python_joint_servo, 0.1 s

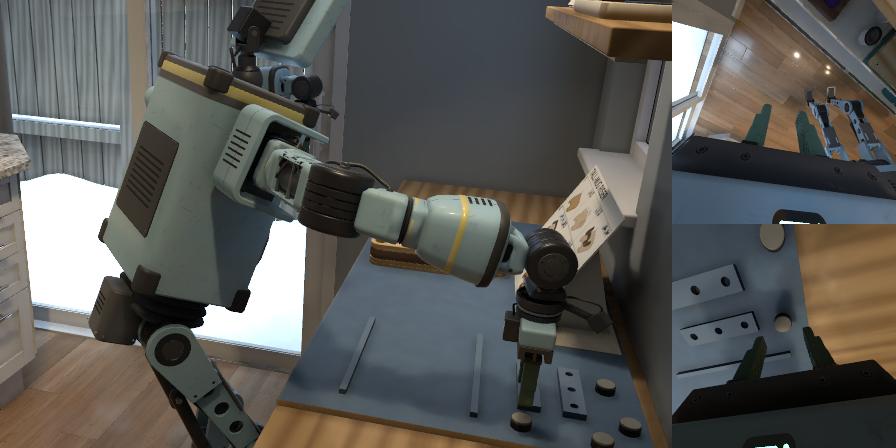R joints 86 108 -80 74 -79 79 9, 215 -772 84, 0 0 -100, -69 -72 0, 52. L joints 123 68 -94 121 97 -94 -149, 406 324 155, 0 1 -100, -37 -93 0, 35. Torso joints 451. Base. Camera -507 -1392 638, 49 81 -33, 86 -50 5
right.servo_j([1.503, 1.889, -1.391, 1.296, -1.372, 1.381, 0.164])
right.gripper.move(0.052)
left.servo_j([2.149, 1.187, -1.632, 2.109, 1.701, -1.647, -2.599])
left.gripper.move(0.035)
torso.move(0.451)
base.move(0.000, 0.000, 0.000)

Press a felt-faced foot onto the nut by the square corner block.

right.servo_j([1.495, 1.883, -1.418, 1.299, -1.365, 1.345, 0.168])
